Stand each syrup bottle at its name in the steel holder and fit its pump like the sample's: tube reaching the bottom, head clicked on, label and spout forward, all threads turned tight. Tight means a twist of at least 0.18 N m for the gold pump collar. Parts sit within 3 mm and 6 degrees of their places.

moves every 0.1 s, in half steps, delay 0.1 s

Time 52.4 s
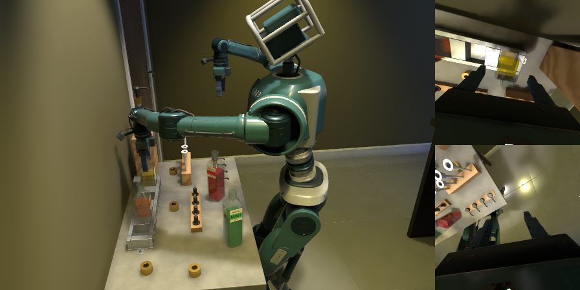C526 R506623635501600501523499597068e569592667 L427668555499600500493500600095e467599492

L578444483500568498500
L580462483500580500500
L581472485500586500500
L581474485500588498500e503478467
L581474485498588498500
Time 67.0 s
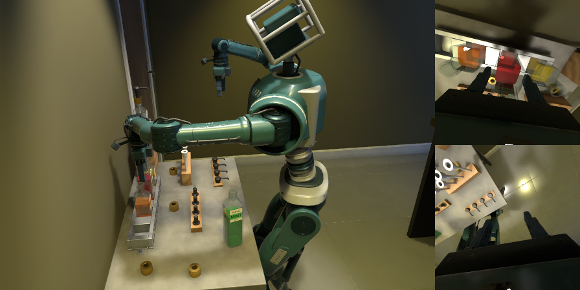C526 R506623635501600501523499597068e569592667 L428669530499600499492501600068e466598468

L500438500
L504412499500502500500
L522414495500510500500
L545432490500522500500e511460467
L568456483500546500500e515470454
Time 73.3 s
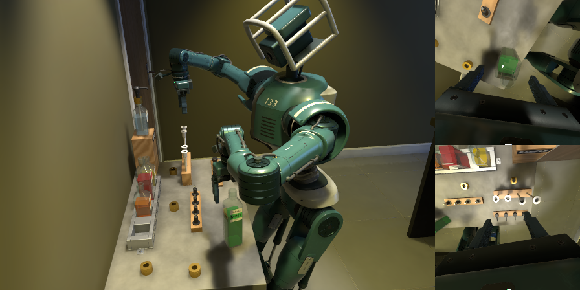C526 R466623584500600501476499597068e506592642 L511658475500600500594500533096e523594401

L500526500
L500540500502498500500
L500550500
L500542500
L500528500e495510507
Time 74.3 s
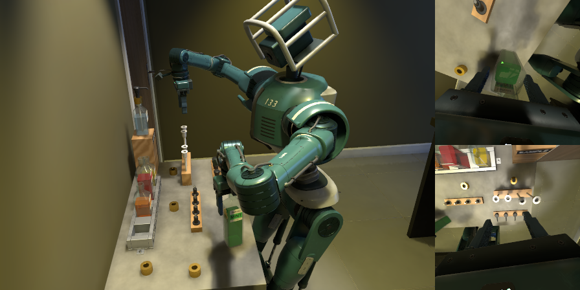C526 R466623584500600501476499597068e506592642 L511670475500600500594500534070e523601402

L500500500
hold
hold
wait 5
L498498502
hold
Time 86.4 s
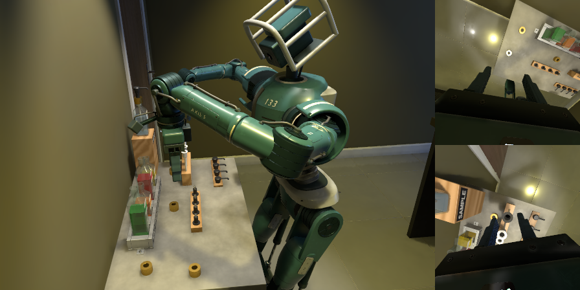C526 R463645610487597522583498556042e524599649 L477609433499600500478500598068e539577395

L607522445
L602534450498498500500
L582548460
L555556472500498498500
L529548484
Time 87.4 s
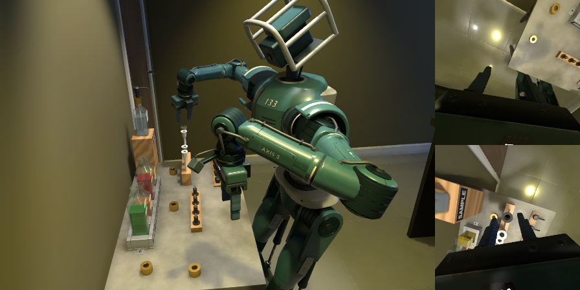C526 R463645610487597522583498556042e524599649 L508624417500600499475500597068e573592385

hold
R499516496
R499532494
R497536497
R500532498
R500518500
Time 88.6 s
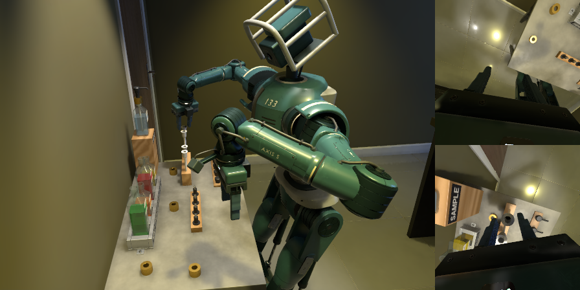C526 R463653609487597521583499556040e524599649 L508624417500600499475500597068e573592385

hold
R500500500
hold
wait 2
R500488500
R500474500
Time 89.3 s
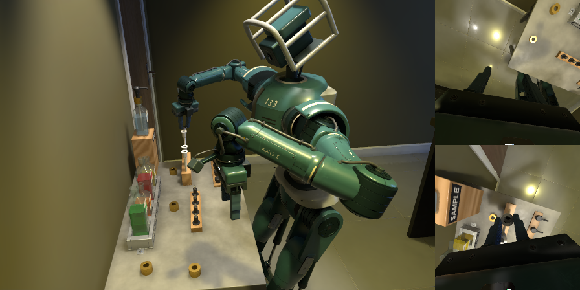C526 R463652609487597521583499556026e524599649 L508624417500600499475500597068e573592385

R500460500
R500448500
R498426498
R494412493500498498500
R470416476500496498500
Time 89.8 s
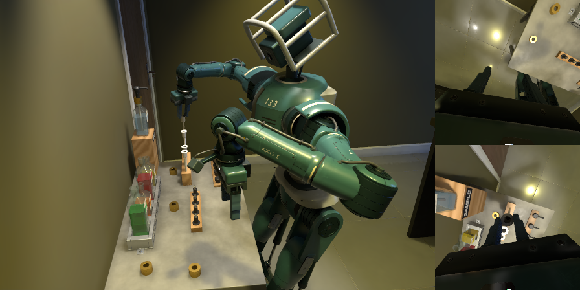C526 R462635609487597521582499557026e521598648 L508624417500600499475500597068e573592385

R441430455500492500500
R424448432500486498500
R422460414500480498500e402468443
R438460399500474500500e411460435
R456452389498470500500e422456431
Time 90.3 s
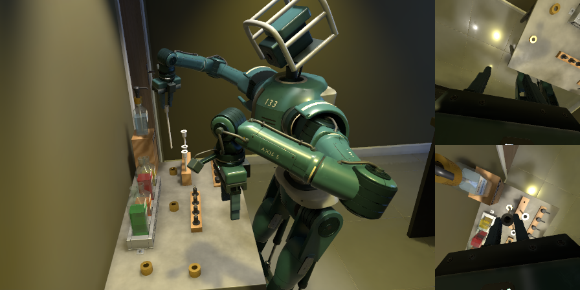C526 R445621592486597519575497566026e501592638 L508624417500600499475501597068e573592385

R473450381498468498500e436446430
R483448381498468500500e450432427
R487446380498470500500e461428424
R491446379498470500500e468430417
R493446381498468500500e473436412
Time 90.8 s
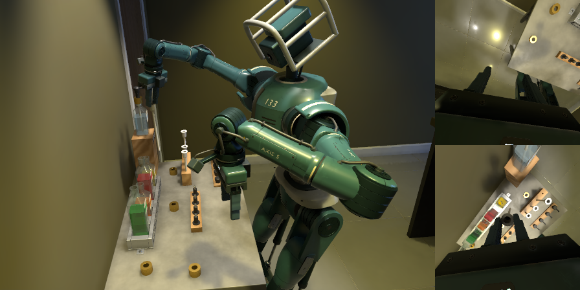C526 R438605557482598513550498587026e482572613 L508624417500600499475501597068e573592385

R493444381498468500500e476448407
R493446381498468502500e477460403
R495448378498468502500e482468397
R495450378498468502500e492470393
R492452377499468504500
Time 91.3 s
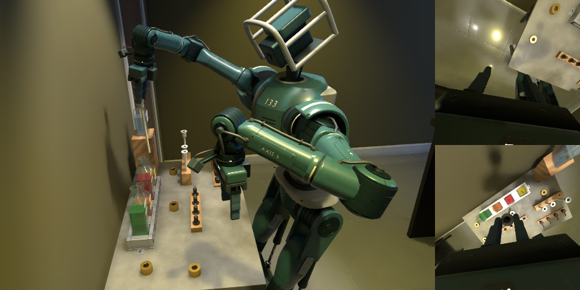C526 R436592527480598507524499597026e477562591 L508624417500600499475501597068e573592385

R492458375499468504500
R492468375501470504500
R492488375501476504500
R493510381499482504500
R494540413498488502500
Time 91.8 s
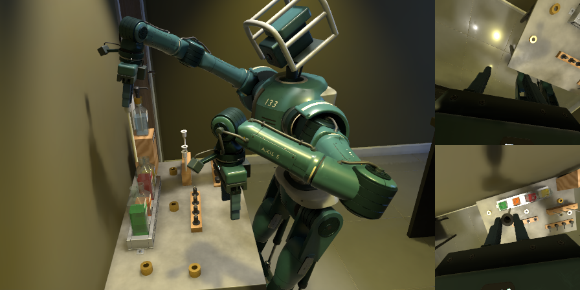C526 R433584492477597501498498600026e479558556 L508624417500600499475501597068e573592385

R494562450498494502500e498524470
R494556481
R499538496
R500518500500500500500
hold
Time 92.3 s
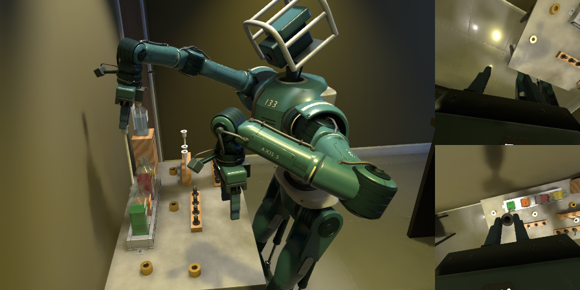C526 R432596482475597499493499600026e479564546 L508624417500600499475500597068e573592385

hold
hold
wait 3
R498514502
R498530502
R498552502
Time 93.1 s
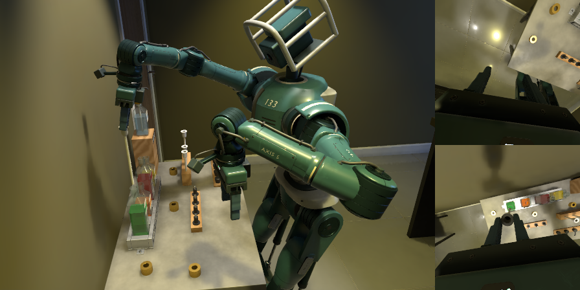C526 R432598482475597500493499600026e478565548 L508624417500600500475500597068e573592385

R498572502
R500588500500500498500
R500596500e479536519
R500598500
R500596502
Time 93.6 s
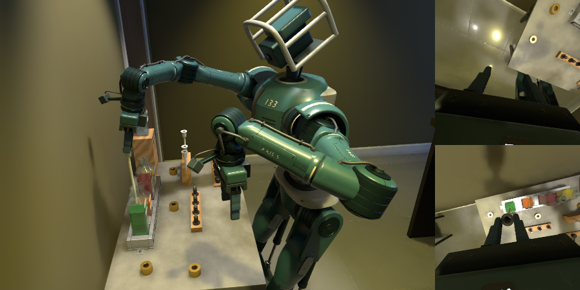C526 R432618483476597500493499600026e473573552 L508624417500600500475500597068e573592385

R500592500
R500584500
R500560500
R500536500
R500516500
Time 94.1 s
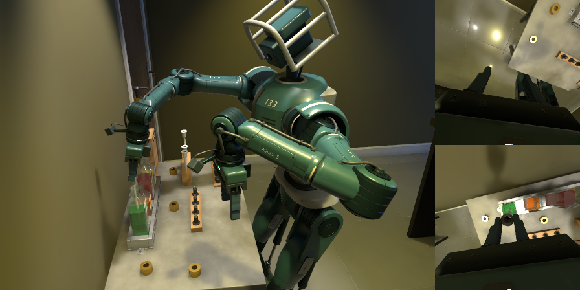C526 R432641483476597499493499600026e469584554 L508624417500600500475500597068e573592385

hold
hold
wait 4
R500502500
R500506500e502494498
R502510500
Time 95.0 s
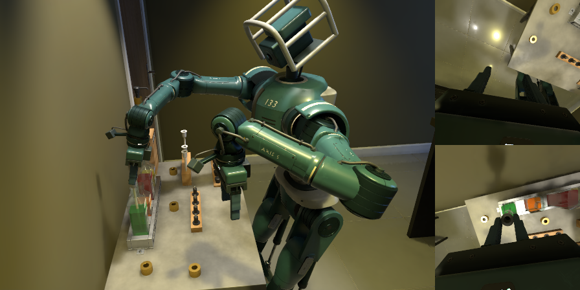C526 R432644483476597499493499600026e469585554 L508624417500600499475500597068e573592385

R502508498
R500510500
R500510500
R500510500
R500510500
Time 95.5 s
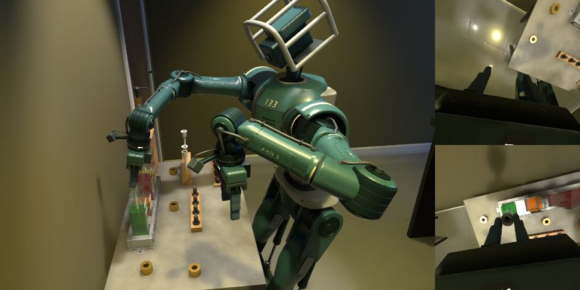C526 R432647483476597499493499600026e469586554 L508624417500600499475500597068e573592385

R500510500
R500510500
R500506500
hold
hold
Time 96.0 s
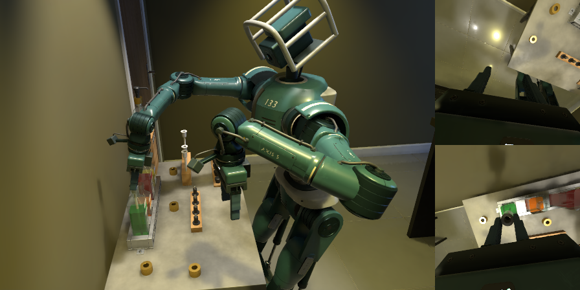C526 R432649483476597499493499600026e469587554 L508624417500600499475500597068e573592385

R500500500500500500513
hold
hold
hold
hold
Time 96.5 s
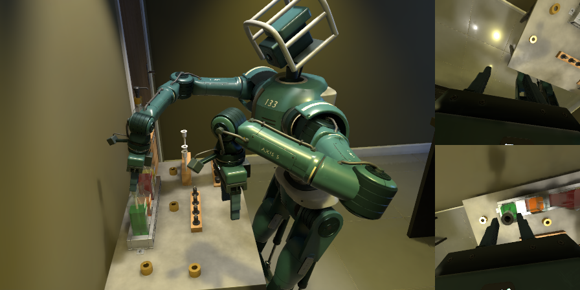C526 R432649483476597499493499600039e469587554 L508624417500600499475500597068e573592385

hold
hold
R500486500500500500504
R501468504
R507454523
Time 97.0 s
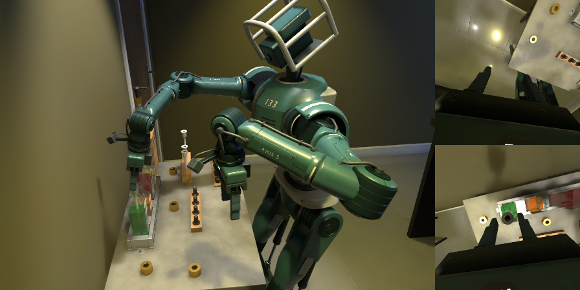C526 R432646483476597499493499600043e469587554 L508624417500600500475500597068e573592385

R512450548
R517462582500500498500
R525478607501500494500e495478610
R529490617500500492500e503484618
R529498619502500491500e510492616
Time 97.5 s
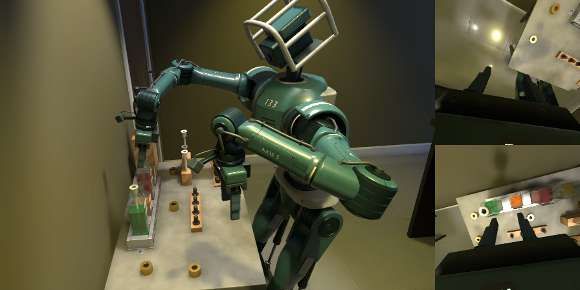C526 R438637503478598499493499600043e468580573 L508624417500600500475500597068e573592385

R530500620502500489500
R532500620502500489500
R530498620502500489500 L500500500
R530498620502500489500
R532500620504500489500e552512599
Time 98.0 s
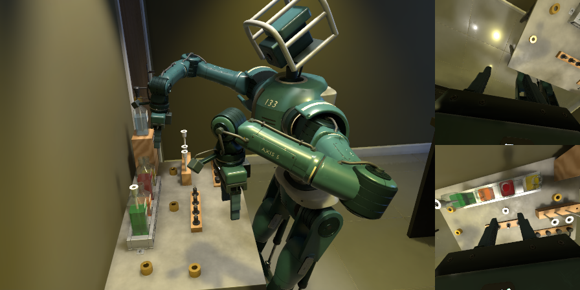C526 R447636538487599499492500600043e477582610 L508624417500600500475500597068e573592385

R529500619502500491500e561512595
R529500619502500491500
R530498620502500489500
R528492621502500491500
R526488621505500493500
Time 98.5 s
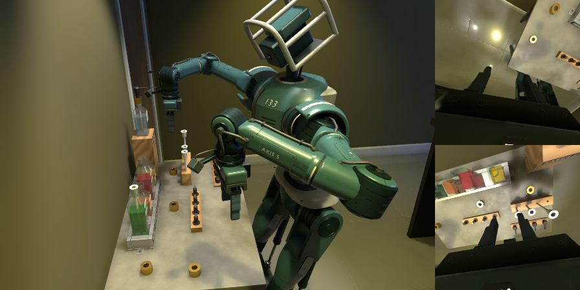C526 R456635571495600500492500600043e497588635 L508624417500600500475500597068e573592385

R525494619505500493500
R526508613
R519528590501500496500
R513544561
R504542530
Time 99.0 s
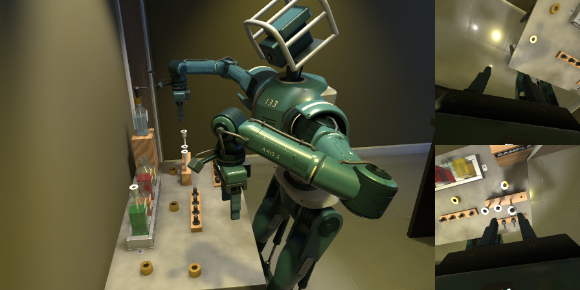C526 R462638595499600501492499600043e514595646 L508624417500600500475500597068e573592385

R500530508
R500516500
hold
hold
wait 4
R502510500
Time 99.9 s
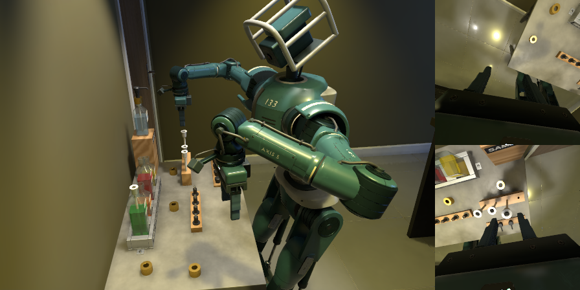C526 R463643598500600502492498600043e518597647 L508624417500600499475500597068e573592385

R502522500502502498500
R504534499
R502538498
R502532500
R502522500
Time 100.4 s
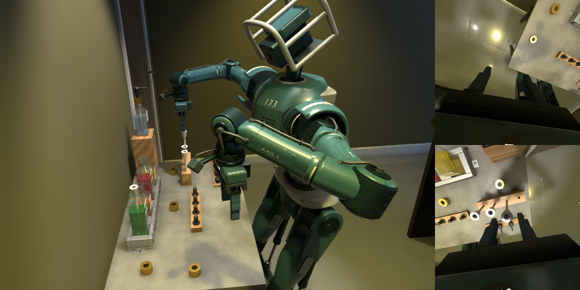C526 R463651597501600502493498600043e518598647 L508624417500600499475500597068e573592385

R500512500
hold
hold
hold
R500500500498500500480
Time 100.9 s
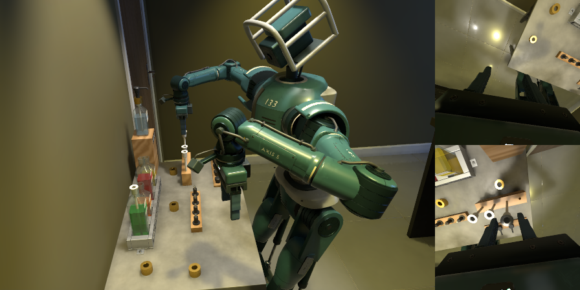C526 R464653597501600502493498600043e518598647 L508624417500600499475500597068e573592385

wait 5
R500500500500500500496
hold
hold
hold
hold
R500488500
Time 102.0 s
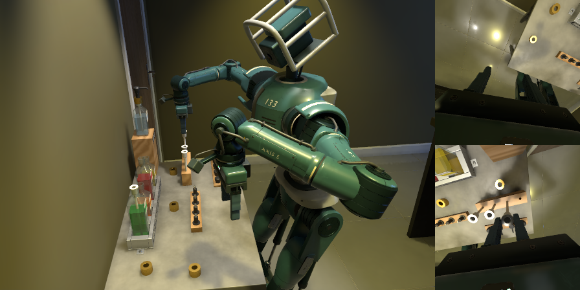C526 R464653597501600501493499600026e518598647 L508624417500600499475500597068e573592385

R500474500
R500460500
R500448498
R500426498
R497408495
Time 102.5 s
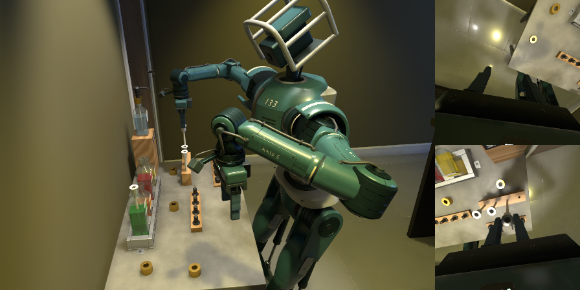C526 R463645597501600501493499600026e518598647 L508624417500600499475500597068e573592385

R481408479
R461418459e436456467
R436434438e418442450
R420444423e410438433
R416454414
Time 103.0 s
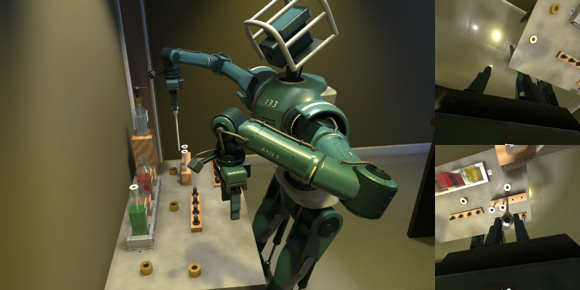C526 R455622589501600502493498600026e504588640 L508624417500600499475501597068e573592385

R417456409
R424452404
R436446399
R453440395
R467436394e465450395
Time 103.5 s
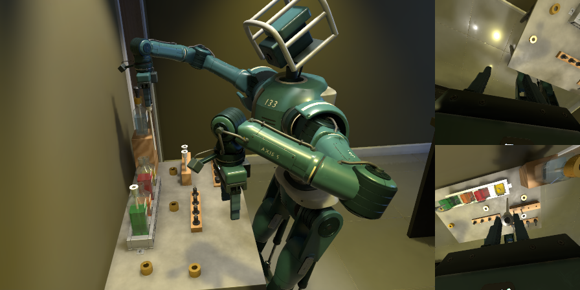C526 R432606561501600502494498600026e479572609 L508624417500600499475501597068e573592385

R483434393e481438394
R496440396e493446401
R503468416
R502500440
R500520469
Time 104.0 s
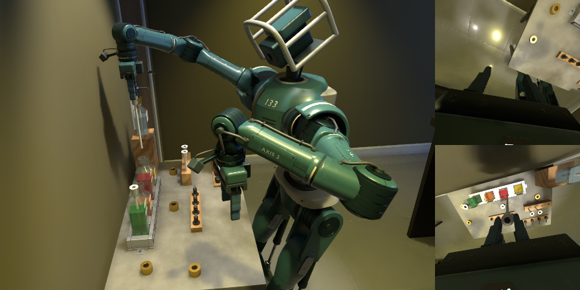C526 R429593536500600502494498600026e476562588 L508624416500600499475500597068e573592385

R498526490
R500518500
hold
hold
hold
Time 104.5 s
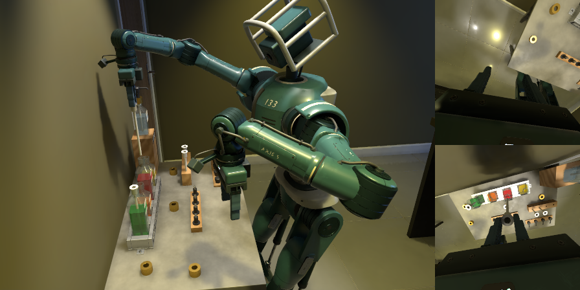C526 R429597532500600502494498600026e475564586 L508624417500600499475500597068e573592385

hold
R500514500500498500500
R500530500
R498552502
R498572502
R500588500e490532521
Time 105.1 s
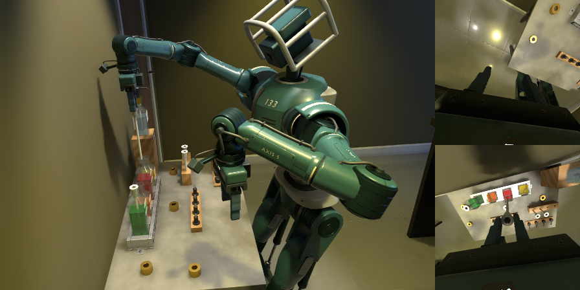C526 R429606533500600502493498600026e473569590 L508624417500600500475500597068e573592385

R500594500e492532518
R500596500e489538515
R500598500e491538514
R500592502
R500582500
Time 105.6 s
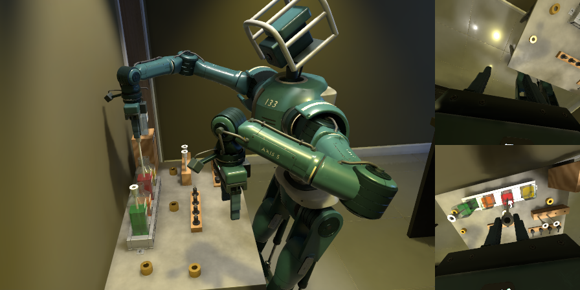C526 R429629533500600502492498600026e471577593 L508624417500600500475500597068e573592385

R500560500
R500536500
R500516500500500500500
hold
hold
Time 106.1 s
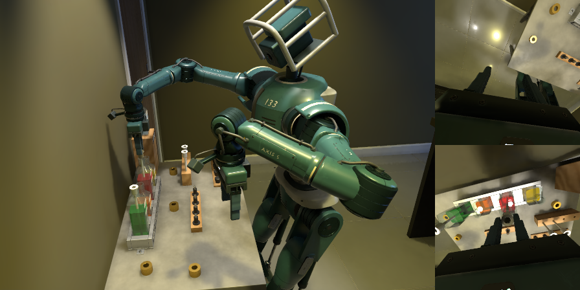C526 R429644533500600502492498600026e470583594 L508624417500600499475500597068e573592385

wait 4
R500502500
R500506500
R502510500
R502510500
R500510500
